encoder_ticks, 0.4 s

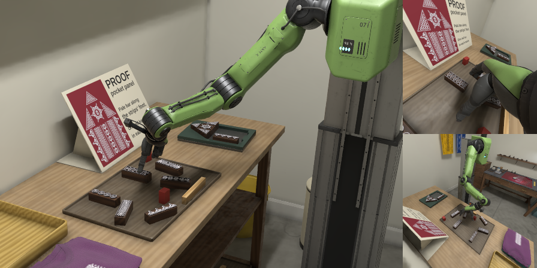R joints 16 35 69 -114 148, 371 -535 104, 7 -26 -96, -95 -32 2, 96, tips 15 -12 123, 24 105 124, 6 106 125, -10 40 66. Torso joints 813. Base. Camera 1640 386 854, -80 -46 -39, -51 86 3
2233,2443,2836,751,3731,96,15,-12,123,24,105,124,6,106,125,-10,40,66,813,0,0,2048

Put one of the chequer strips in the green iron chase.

2227,2446,2844,747,3733,96,14,-12,123,24,105,124,6,105,125,-10,40,66,813,93,4,2103
